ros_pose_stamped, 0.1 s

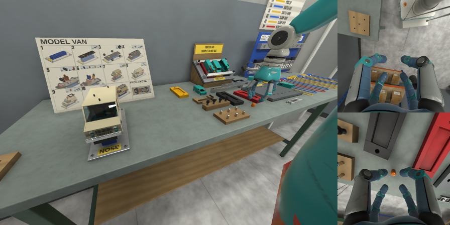R 239 -648 48, 1 0 -100, -71 -71 -1, 39, tips 0 -26 123, 26 0 123, 0 26 123, -27 0 123. L 354 279 240, 0 0 -100, -78 -62 0, 44, tips 0 29 123, 29 0 123, 0 -28 123, -29 0 123. Base. Head -41 32. Camera 144 -58 250, 64 -55 -53, -65 -76 0
right_pose: {position: {x: 0.2386, y: -0.6477, z: 0.0477}, orientation: {x: -0.924, y: 0.382, z: -0.004, w: 0.001}}
right_gripper: {position: 0.0392}
right_thumb: {thumb_x: 0.0000, thumb_y: -0.0264, thumb_z: 0.1229}
right_index: {index_x: 0.0256, index_y: 0.0000, index_z: 0.1227}
right_middle: {middle_x: 0.0000, middle_y: 0.0262, middle_z: 0.1229}
right_ring: {ring_x: -0.0265, ring_y: 0.0000, ring_z: 0.1232}
left_pose: {position: {x: 0.3538, y: 0.2790, z: 0.2398}, orientation: {x: -0.901, y: 0.433, z: -0.001, w: 0.002}}
left_gripper: {position: 0.0438}
left_thumb: {thumb_x: 0.0000, thumb_y: 0.0288, thumb_z: 0.1231}
left_index: {index_x: 0.0288, index_y: 0.0000, index_z: 0.1230}
left_middle: {middle_x: 0.0000, middle_y: -0.0284, middle_z: 0.1230}
left_ring: {ring_x: -0.0287, ring_y: 0.0000, ring_z: 0.1232}
base: {forward: 0.0000, left: 0.0000, turn_left: 0.000}
head: {pan: -0.707, tilt: 0.557}

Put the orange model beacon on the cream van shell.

right_pose: {position: {x: 0.2391, y: -0.6477, z: 0.0475}, orientation: {x: -0.924, y: 0.382, z: -0.003, w: 0.001}}
right_gripper: {position: 0.0372}
right_thumb: {thumb_x: 0.0000, thumb_y: -0.0245, thumb_z: 0.1229}
right_index: {index_x: 0.0242, index_y: 0.0000, index_z: 0.1228}
right_middle: {middle_x: 0.0000, middle_y: 0.0241, middle_z: 0.1229}
right_ring: {ring_x: -0.0245, ring_y: 0.0000, ring_z: 0.1232}
left_pose: {position: {x: 0.3537, y: 0.2790, z: 0.2398}, orientation: {x: -0.901, y: 0.433, z: -0.001, w: 0.002}}
left_gripper: {position: 0.0440}
left_thumb: {thumb_x: 0.0000, thumb_y: 0.0289, thumb_z: 0.1231}
left_index: {index_x: 0.0292, index_y: 0.0000, index_z: 0.1234}
left_middle: {middle_x: 0.0000, middle_y: -0.0294, middle_z: 0.1235}
left_ring: {ring_x: -0.0292, ring_y: 0.0000, ring_z: 0.1234}
